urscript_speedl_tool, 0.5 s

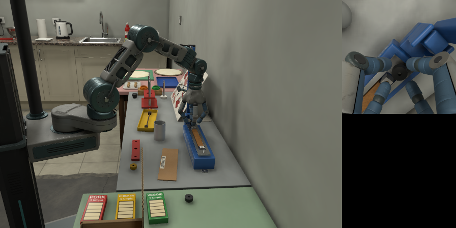R 122 517 1175, 0 100 0, 100 0 5, 40, tips 0 -29 157, 29 0 157, 0 30 157, -33 0 158. Base. Camera 608, 1 39 92, 100 -3 0

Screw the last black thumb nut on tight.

speedl(in_tool([-0.154, -0.022, -0.060, 0.00, 0.00, -0.42]), a=5)
rq_move(191)
set_thumb([0.000, 0.000, 0.000])
set_index([0.000, 0.000, 0.000])
set_middle([0.000, 0.000, 0.000])
set_ring([0.010, 0.000, -0.002])
set_base([0.000, 0.000, 0.000])
